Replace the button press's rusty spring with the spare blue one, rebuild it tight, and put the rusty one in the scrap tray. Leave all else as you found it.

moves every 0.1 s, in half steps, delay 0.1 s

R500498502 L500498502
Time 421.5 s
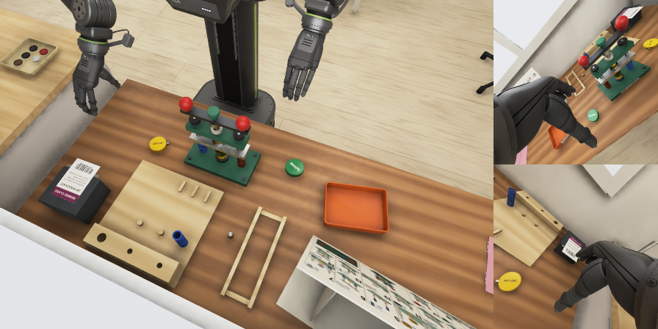C561 R404648383500600500455500411081t513490603i518589604m503590605r489590602l476588586e368594464 L523636382500600500545500589081t513510603i518411604m503410605r489410602l476412586e574599465

R500494502 L499492504
R499480504e500482498 L499480504e500482498
R499462504e500464500 L499462504e500462498
R499444504e500448500 L500444502e500448498
R499434504e502442500 L499432504e499444496
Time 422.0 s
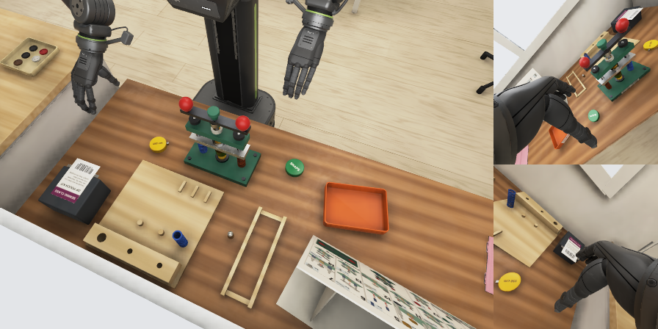C561 R404645382500600500455500411081t513490603i518589604m503590605r489590602l476588586e368591464 L523633382500600500545500589081t513510603i518411604m503410605r489410602l476412586e574596465

R500434502e502442500 L500434502e499446496
R500440502e502446500 L500440502e501446496
R500446502e500448498 L498446502e500446498
R498452502e500450498 L497450504e500446498
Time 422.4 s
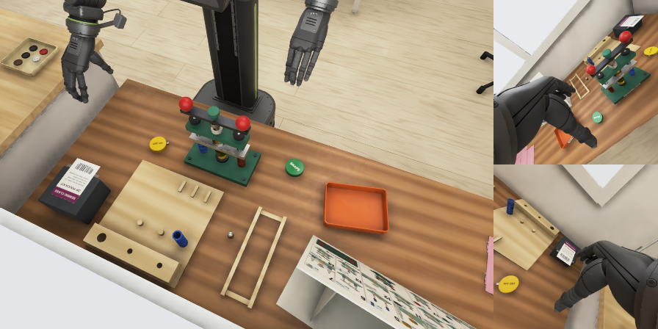C561 R404635383500600500455500411081t513490603i518589604m503590605r489590602l476588586e368581464 L523623382500600500545500589081t513510603i518411604m503410605r489410602l476412586e574587465

R497464504e501458496 L497464504e500454500
L499480504
hold
hold
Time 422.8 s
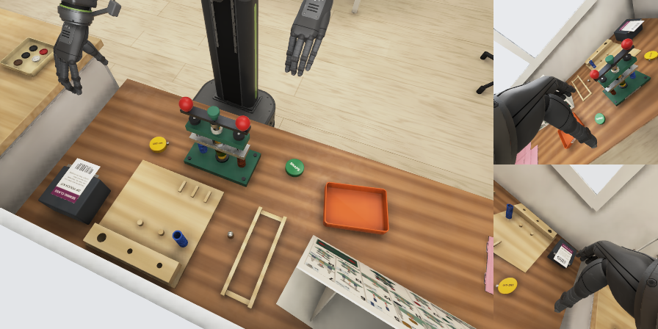C561 R404628383500600500455500411081t513490603i518589604m503590605r489590602l476588586e368574464 L523616382500600500545500589081t513510603i518411604m503410605r489410602l476412586e574579465

hold
B500502500
B501508501
B503518501
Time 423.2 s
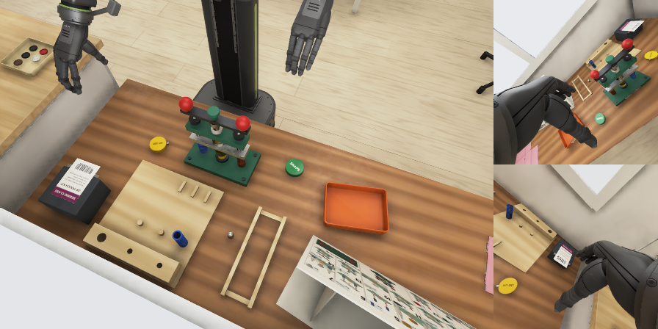C561 R404628382500600500455500411081t513490603i518589604m503590605r489590602l476588586e368574464 L523616382500600500545500589081t513510603i518411604m503410605r489410602l476412586e574579465

B504528502
B505538503
B506545504
B508551504
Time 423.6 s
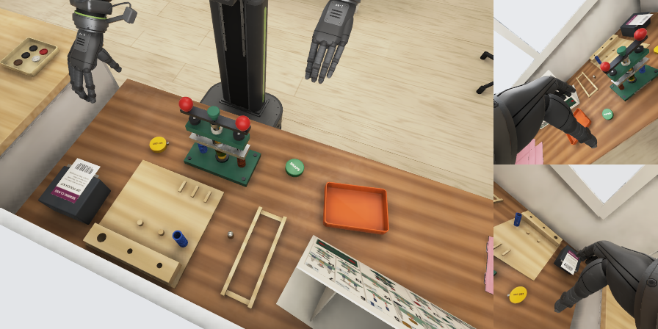C561 R416628374500600500456500410081t513490603i518589604m503590605r489590602l476588586e378574457 L535616375500600500544500590081t513510603i518411604m503410605r489410602l476412586e584579459

B508556504
B508559504
B508559504
B508558505
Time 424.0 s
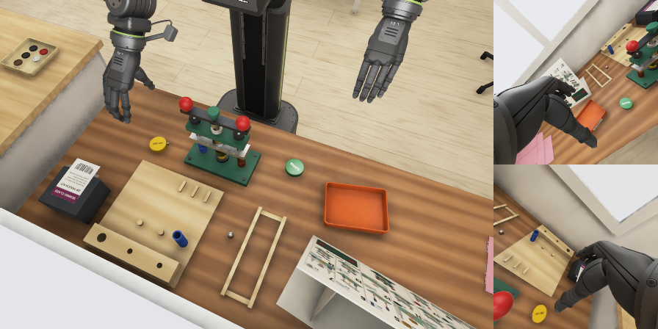C561 R438628359500600500457500410081t513490603i518589604m503590605r489590602l476588586e398574442 L557616361500600500543500590081t513510603i518411604m503410605r489410602l476412586e604579447

B508555504
B507551504
B506544503
B505537503
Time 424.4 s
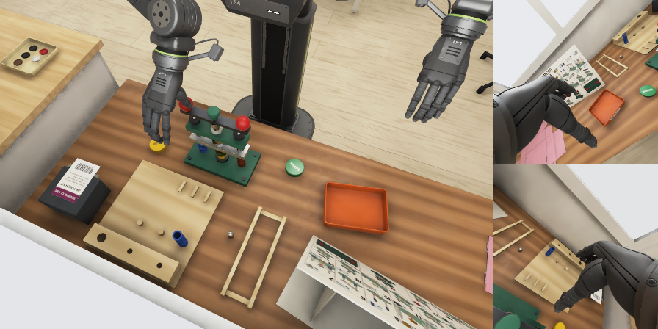C561 R460628346500600500458500409081t513490603i518589604m503590605r489590602l476588586e419574428 L579616349500600500542500591081t513510603i518411604m503410605r489410602l476412586e625579435

B504528502
B503518501
B501508501
hold
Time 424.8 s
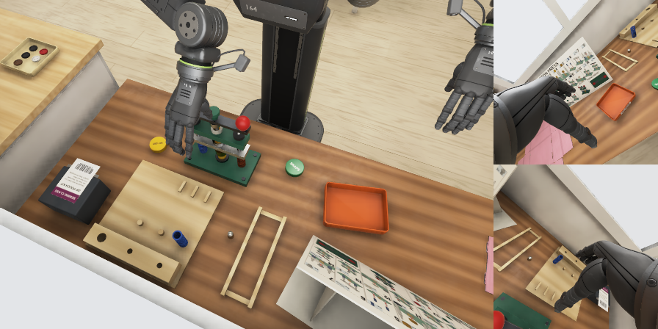C561 R470628340500600500458500409081t513490603i518589604m503590605r489590602l476588586e430574420 L589616343500600500542500591081t513510603i518411604m503410605r489410602l476412586e636579429

hold
hold
hold
hold
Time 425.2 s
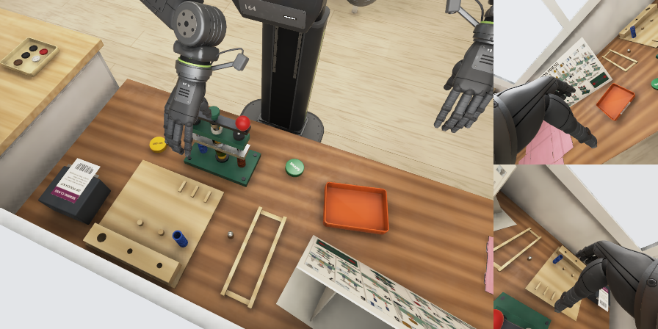C561 R469628340500600500458500409081t513490603i518589604m503590605r489590602l476588586e430574420 L588616344500600500542500591081t513510603i518411604m503410605r489410602l476412586e636579429

hold
hold
E499500
E483505
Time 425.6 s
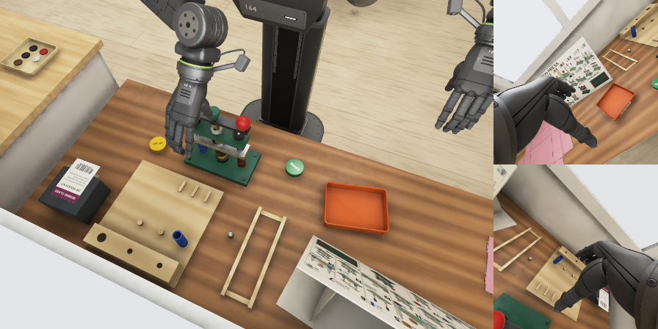C561 R469628340500600500458500409081t513490603i518589604m503590605r489590602l476588586e431574420 L588616344500600500542500591081t513510603i518411604m503410605r489410602l476412586e636579429

E455513
E425522
E407527
E411526
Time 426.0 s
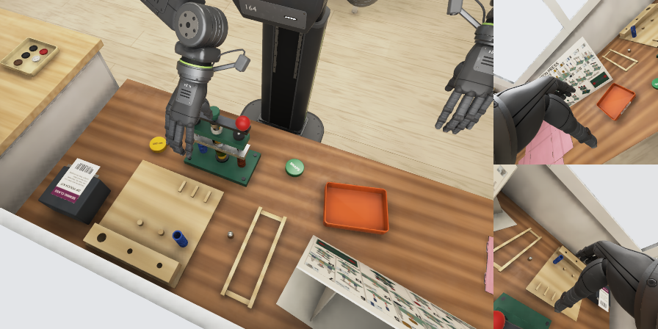C561 R469628340500600500458500409081t513490603i518589604m503590605r489590602l476588586e431574420 L588616344500600500542500591081t513510603i518411604m503410605r489410602l476412586e636579429

E435519
hold
hold
hold
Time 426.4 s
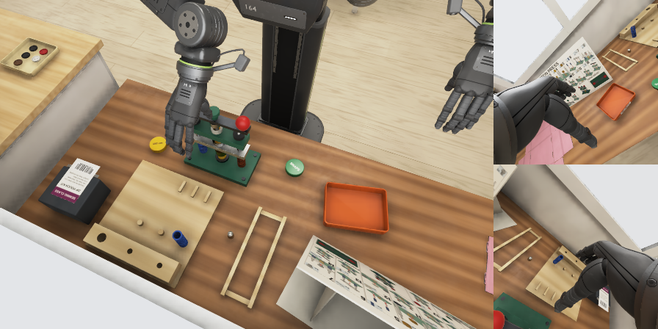C561 R469628340500600500458500409081t513490603i518589604m503590605r489590602l476588586e431574420 L588616344500600500542500591081t513510603i518411604m503410605r489410602l476412586e636579429

hold
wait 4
Li501500500r500511501l500503502
Lm501500500r500539494l501520506
Li502500500m502500500r501551474l505547495
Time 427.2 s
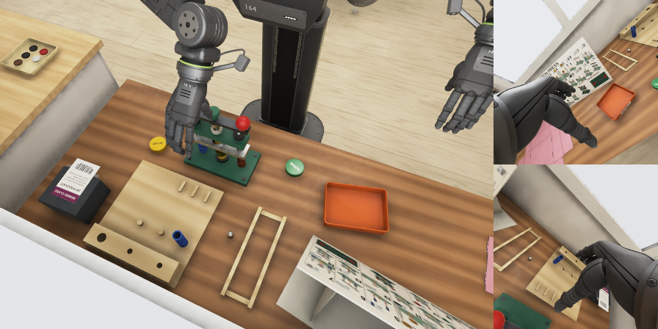C561 R469628340500600500458500409081t513490603i518589604m503590605r489590602l476588586e431574420 L588616344500600500542500591081t513510603i518411604m503410605r489413603l476413586e636579429

Lr502540458l506551470
Lr502518462l504531461
Lr500503479l501507471
Lr501500493l500500490
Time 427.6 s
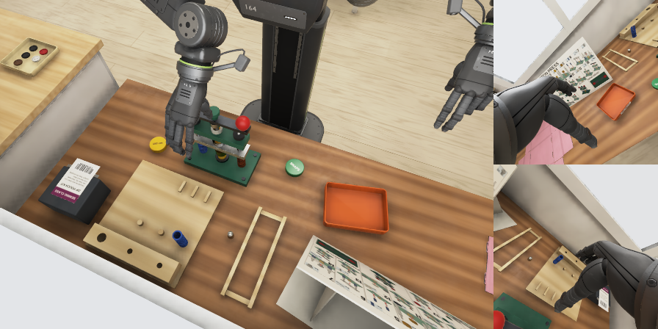C561 R469628340500600500458500409081t513490603i518589604m503590605r489590602l476588586e431574420 L588616344500600500542500591081t513510603i520411604m505410605r491466563l482469563e636579429

Lr500500498
L496502501l501500498
L484510494501500504500r500500499l500499498e502512479
L462524484504498507500l500499498e505526455
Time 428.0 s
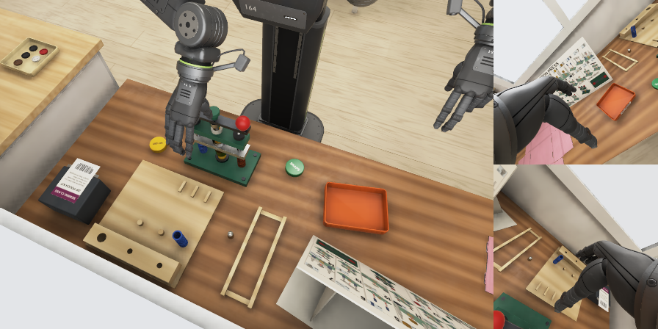C561 R469628340500600500458500409081t513490603i518589604m503590605r489590602l476588586e431574420 L588617344500600500542500591081t513511603i520411604m505410605r492466556l482468551e636579429

L433542472506496515500e507546425
L403558462508494521500e503562399
L375570460509492529500e496586380
L349574463509490537500e485608371
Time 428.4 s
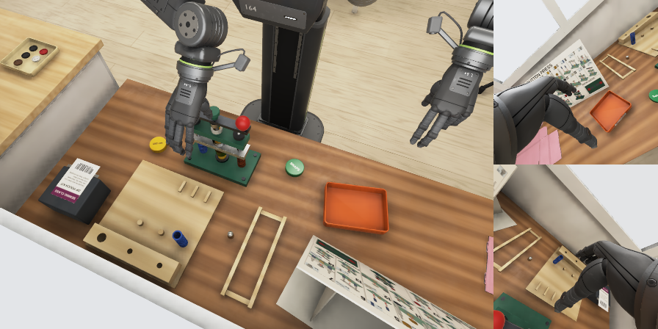C561 R469628340500600500458500409081t513490603i518589604m503590605r489590602l476588586e431574420 L576624338491600504540499592081t513511603i520411604m505410605r492466555l482467550e637585418

L331572473511488545500
L320562484513486552500
L319548495515484556500
L328534505515484556500e434634411
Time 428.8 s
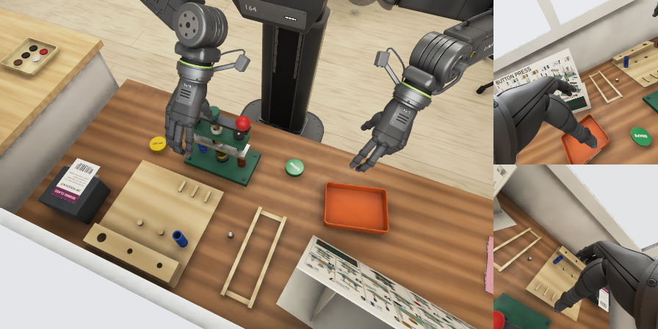C561 R469628340500600500458500409081t513490603i518589604m503590605r489590602l476588586e431574420 L548636334466594510533501594081t513511603i520411604m505410605r492466555l482467550e633604397

L350522513515484552500e432620431
L377510515514486546500e440598451
L413502515512488534500e451576469
L447498511507492523500e468548482
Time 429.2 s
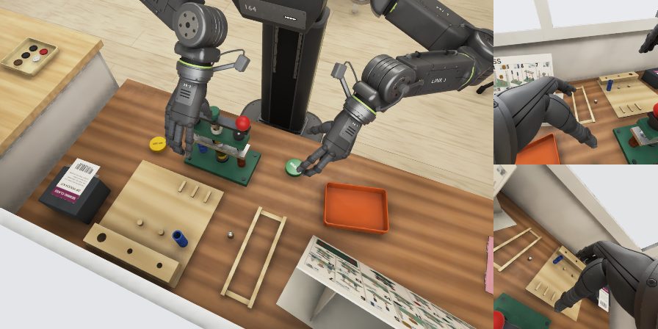C561 R469628340500600500458500409081t513490603i518589604m503590605r489590602l476588586e431574420 L523639335441579514524501597081t513511603i520411604m505410605r492466555l482467550e622624384

L475498507
hold
hold
hold
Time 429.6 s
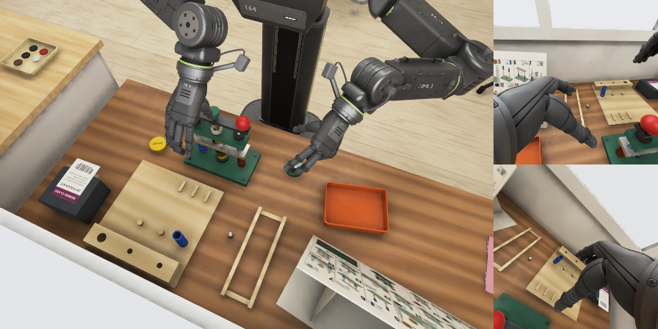C561 R469628340500600500458500409081t513490603i518589604m503590605r489590602l476588586e431574420 L518639336435574514522500598081t513511603i520411604m505410605r492466555l482467550e618630382

hold
hold
L497498505
hold
hold
L499498504
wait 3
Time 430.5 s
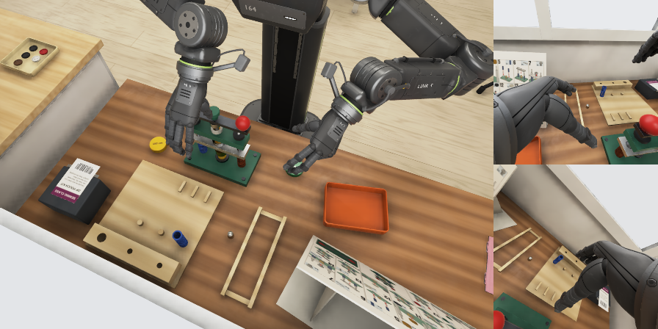C561 R469628340500600500458500409081t513490603i518589604m503590605r489590602l476588586e431574420 L518639336435574514522500598081t513511603i520411604m505410605r492466555l482467550e618630382

L489502493t500496501i500507501m500504500
L479510479t500490501i500513501m500510500
L461518459t500489501i500514501m500512500
L446528443t500487500i500511500m500512500
L431534429t500489500i500504500m500511500
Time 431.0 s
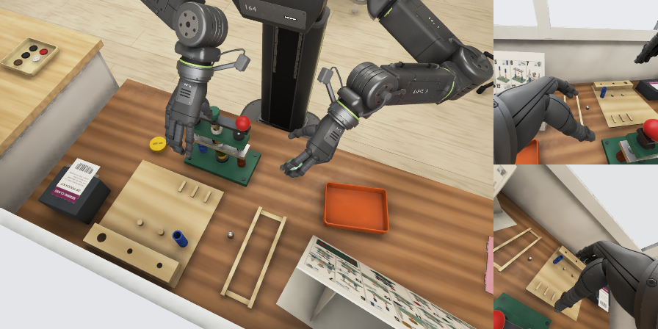C561 R469628340500600500458500409081t513490603i518589604m503590605r489590602l476588586e431574420 L515640333435574515522500598068t513502605i520423606m505420605r492466555l482467550e615633379

L422540421t500495500i500504500m500505500
L419542416t500498500i500501500m500501500
L415544417t500488499i500506499m500504499r500500499l500500499
L412546420t500498500i500501500m500502500r500500501l501500500
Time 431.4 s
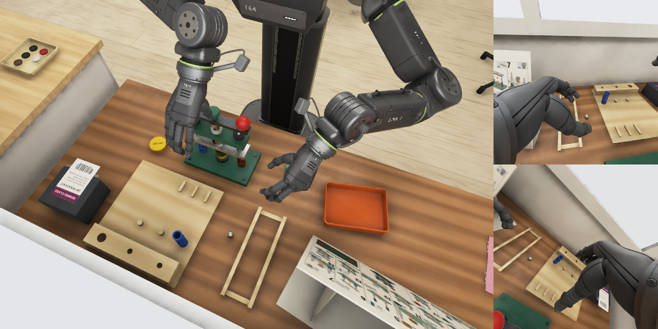C561 R469628340500600500458500409081t513490603i518589604m503590605r489590602l476588586e431574420 L503647320435574515522499598051t513493605i520429606m505428605r492466555l482467550e599641372

L408552427t500489499i500506500m500507499r500500499l500500499
L405556439t500505500i500498500m500499500r500500501l500500501
L400562450
L397566464m500497501
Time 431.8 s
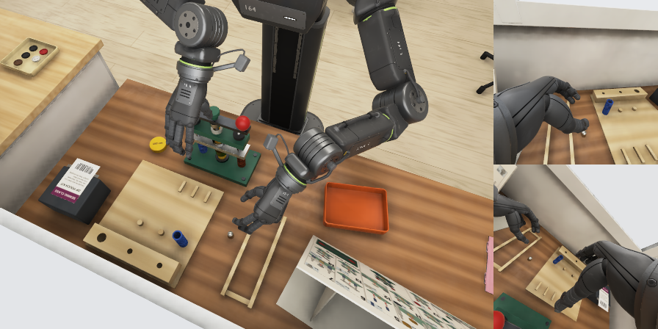C561 R469628340500600500458500409081t513490603i518589604m503590605r489590602l476588586e431574420 L488655307435574516522499597039t513485604i520434605m505433605r492466555l482467550e581644367

L396568474
L401566483t500501500
L411560489
L431548493
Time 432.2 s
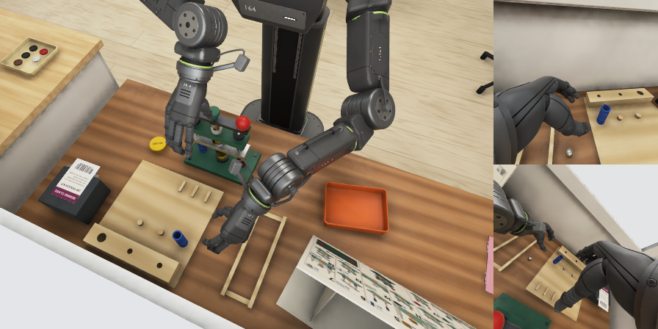C561 R469628340500600500458500409081t513490603i518589604m503590605r489590602l476588586e431574420 L471667301435574516522499597048t513491604i520430605m505430605r492466556l482467551e563646366

L451534496
L473520500
L488508501
hold
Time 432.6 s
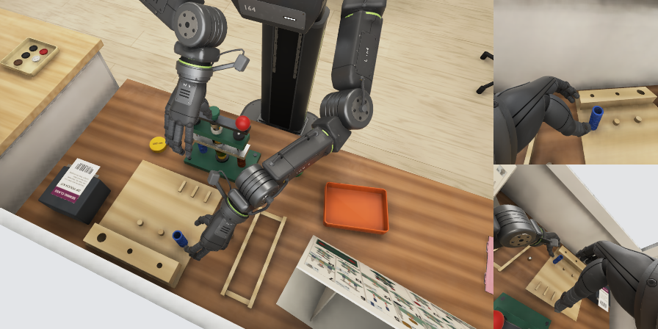C561 R469628340500600500458500409081t513490603i518589604m503590605r489590602l476588586e431574420 L462674300435574515522500598048t513491604i520430605m505430605r492466556l482467551e552646367

hold
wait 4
L502498501
hold
hold
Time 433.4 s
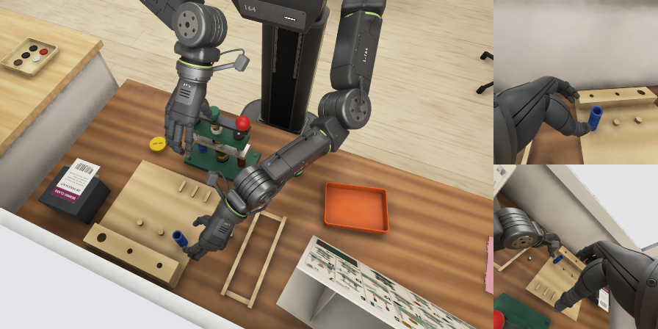C561 R469628340500600500458500409081t513490603i518589604m503590605r489590602l476588586e431574420 L461674300435574514522500598048t513491604i520430605m505430605r492466556l482467551e552646367

hold
L493506504t500497500i500503500m500503500
L483514507t500496500i500502500m500502499r500500499l500500499
L476522509t500491500i500504500m500504499r500500498l501500498
L471524509t500498500i500501500m500501500r500500499l501500500
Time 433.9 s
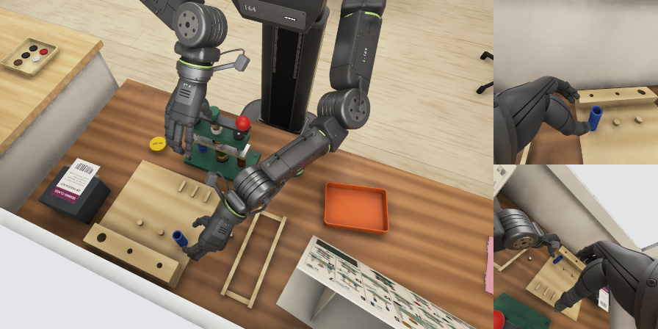C561 R469628340500600500458500409081t513490603i518589604m503590605r489590602l476588586e431574420 L460675300435574514522500598044t513489604i520432605m505432605r492466556l482467550e551646367

L471526509t500501500
L471526509r500500501l500500501
L473526508
L476522509
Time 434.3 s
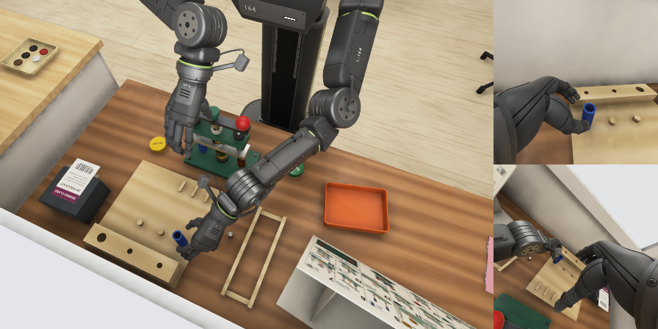C561 R469628340500600500458500409081t513490603i518589604m503590605r489590602l476588586e431574420 L455680301435574515522500598041t513487604i520433605m505433605r492466555l482467550e545646369

L483514507
hold
hold
Lt500497500i500503500m500503500
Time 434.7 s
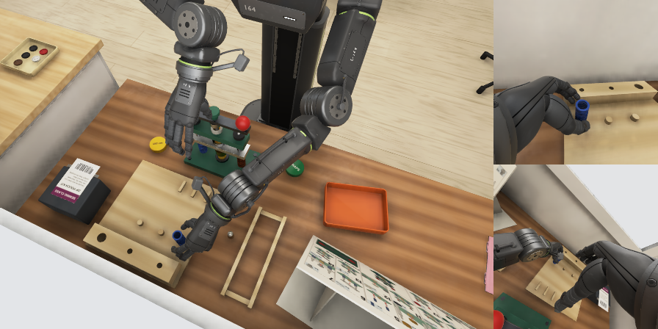C561 R469628340500600500458500409081t513490603i518589604m503590605r489590602l476588586e431574420 L452683302435574514522500598042t513488604i520433605m505433605r492466556l482467550e541645370

Lt500491500i500508500m500508500
Lt500488500i500512500m500512500
Lt500489500i500512500m500512500
Lt500499500i500501500m500501500
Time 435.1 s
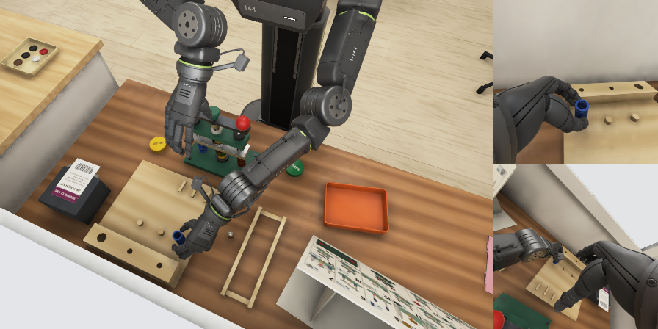C561 R469628340500600500458500409081t513490603i518589604m503590605r489590602l476588586e431574420 L452683302435574514522500598027t513481604i520441605m505441605r492466556l482467550e541645370

Lt500496499i500501499m500501499r500500499l500500499
L503496503t501492498i499503499m500502499r500500497l500500498
L501482504m500503499l501500498
L503464503t501493498i499505499m500504499l501500498e509486489
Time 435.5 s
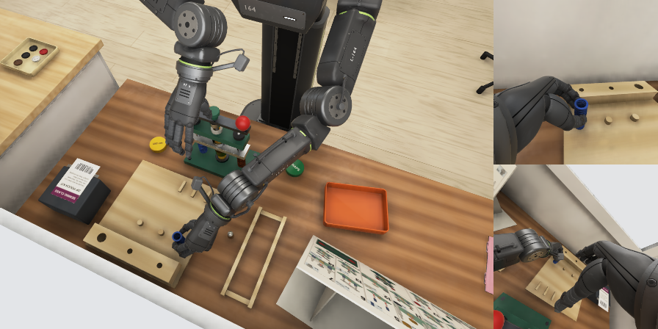C561 R469628340500600500458500409081t513490603i518589604m503590605r489590602l476588586e431574420 L452683302435574514522500598020t512476604i520444605m505445605r492466554l482467549e541645370

L503442503i500506499r500500498l501500498
L511430501r500500498
L535434500t501493499r500500498l500500498
L564446498r500500498l500500498
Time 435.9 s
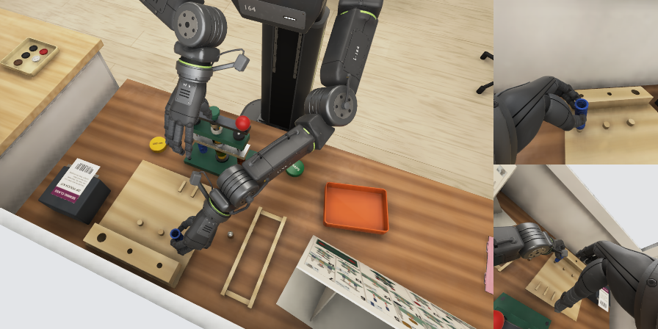C561 R469628340500600500458500409081t513490603i518589604m503590605r489590602l476588586e431573420 L453676302435574514521500598018t512476604i520445605m505446605r492467552l483467547e544643368

L594464495
L617478495t501492498r500500498l500499498
L630488503502496499500
L635492512502492499500
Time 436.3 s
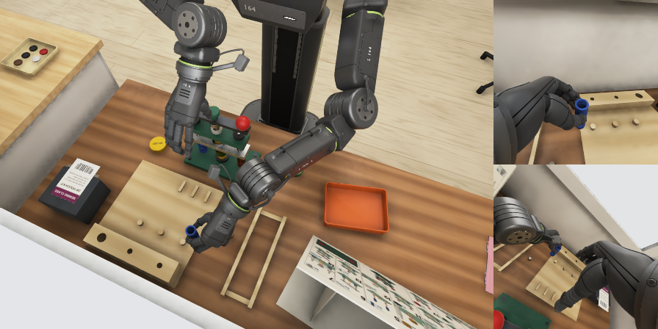C561 R469628340500600500458500409081t513490603i518589604m503590605r489590602l476588586e431573420 L466668300435574514521500598018t512476604i520445605m505447605r492467549l482467545e557645366

L632494530500484500500r500499499l500499499e630520522
L627498548500476500500
L621500564501468498500
L616502576501464498500
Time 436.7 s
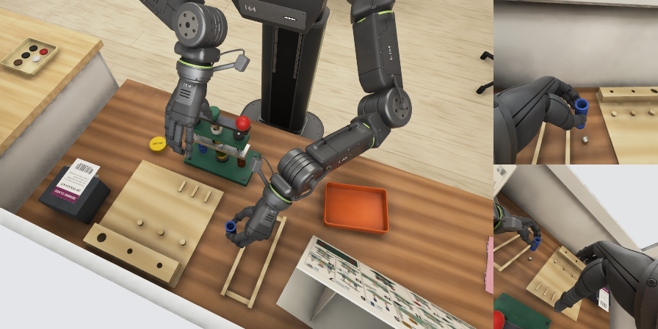C561 R469628340500600500458500409081t513490603i518589604m503590605r489590602l476588586e431574420 L488667303434574508512500599018t512476604i520445605m505446605r492466548l482466543e579649369

L612502582501462498500r499499499
L608502585501460498500
L607502585502458499500
L608502585501458498500e592488563
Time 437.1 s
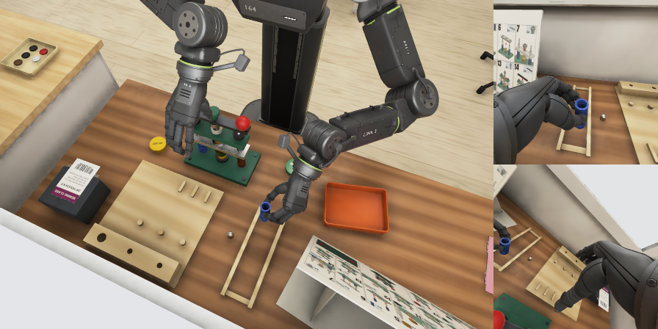C561 R469628340500600500458500409081t513490603i518589604m503590605r489590602l476588586e431574420 L507668315434575494491500600018t512476604i520445605m505446605r491465547l482465543e598652379

L606506583499458498500e589478561
L603514580499460498500
L584536567499468498500
L561558551501476498500
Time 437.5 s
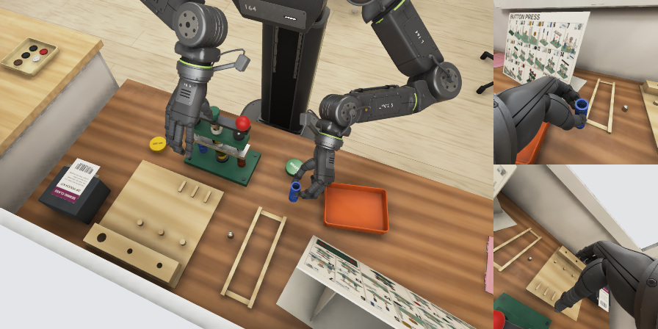C561 R469628340500600500458500409081t513490603i518589604m503590605r489590602l476588586e431574420 L525669328438576478467500594018t512476604i520445605m505446605r491465547l482465543e614649390

L536564531502486499500
L517554516502492499500
L507534508
hold
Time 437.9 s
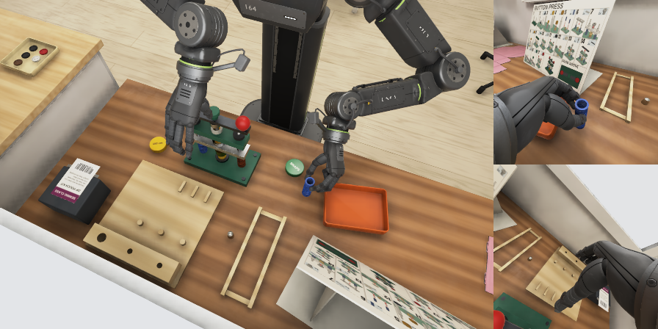C561 R469628340500600500458500409081t513490603i518589604m503590605r489590602l476588586e431574420 L534678334441576472457500590018t512476604i520445605m505446605r491465547l482465543e619649397

hold
L499500502
Lt503492498i499505498r500499500
hold
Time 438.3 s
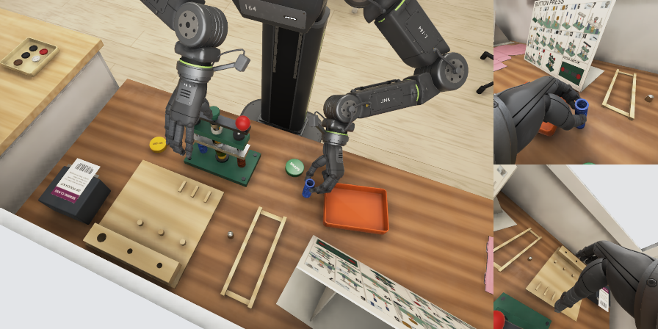C561 R469628340500600500458500409081t513490603i518589604m503590605r489590602l476588586e431574420 L534680335442576472456500590018t512476604i520445605m505446605r491465547l482465543e619650398

hold
hold
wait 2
L499498502t500492498
hold
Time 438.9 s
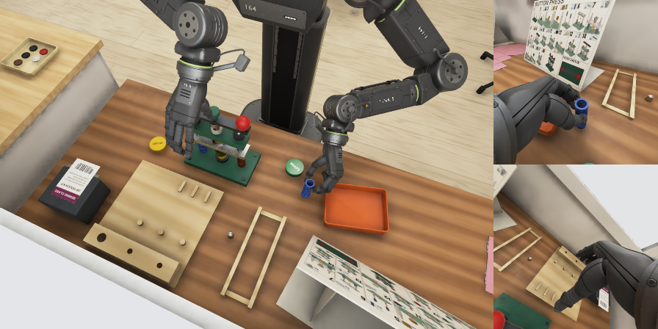C561 R469628340500600500458500409081t513490603i518589604m503590605r489590602l476588586e431574420 L534681335442576472456500590018t514476604i520445605m505447605r491464547l482465543e619650398

hold
L497508505499500496500
L498516507498500494500
L498522507498500494500
